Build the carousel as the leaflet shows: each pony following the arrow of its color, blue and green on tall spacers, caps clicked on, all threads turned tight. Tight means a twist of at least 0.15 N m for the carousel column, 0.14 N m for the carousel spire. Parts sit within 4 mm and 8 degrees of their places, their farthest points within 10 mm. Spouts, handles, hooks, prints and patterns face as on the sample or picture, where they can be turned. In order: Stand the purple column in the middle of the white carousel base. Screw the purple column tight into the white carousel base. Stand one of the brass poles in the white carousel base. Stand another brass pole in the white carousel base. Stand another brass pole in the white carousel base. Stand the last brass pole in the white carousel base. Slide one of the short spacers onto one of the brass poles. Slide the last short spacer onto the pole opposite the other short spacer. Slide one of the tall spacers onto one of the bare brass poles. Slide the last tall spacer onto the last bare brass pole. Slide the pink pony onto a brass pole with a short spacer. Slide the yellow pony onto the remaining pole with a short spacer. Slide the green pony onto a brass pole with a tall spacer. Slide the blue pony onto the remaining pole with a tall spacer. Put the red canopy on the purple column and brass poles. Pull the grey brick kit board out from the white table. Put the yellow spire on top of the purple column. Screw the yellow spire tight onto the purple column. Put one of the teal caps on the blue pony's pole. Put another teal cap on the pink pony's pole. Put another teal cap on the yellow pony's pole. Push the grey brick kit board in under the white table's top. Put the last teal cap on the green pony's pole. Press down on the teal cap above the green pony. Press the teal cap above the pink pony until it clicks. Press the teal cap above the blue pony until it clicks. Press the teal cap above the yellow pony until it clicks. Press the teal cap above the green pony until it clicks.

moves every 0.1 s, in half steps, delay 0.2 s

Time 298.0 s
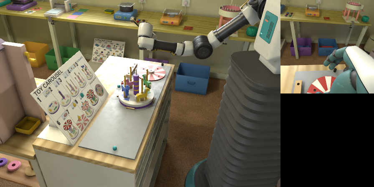C536 R503661597468586540564488576057t515510625i524583626m507583626r490540566l479539560e579643544

hold
hold
hold
R504500499501492497500
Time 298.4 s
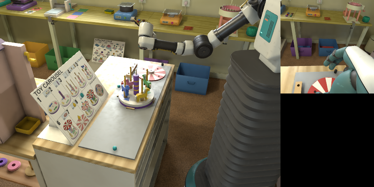C536 R504661598468586540564488576057t515510625i524583626m507583626r490540566l479539560e579643545

R508506502501484494500
R509512503500476493500
R509514503501470490500
R511518502502466489500
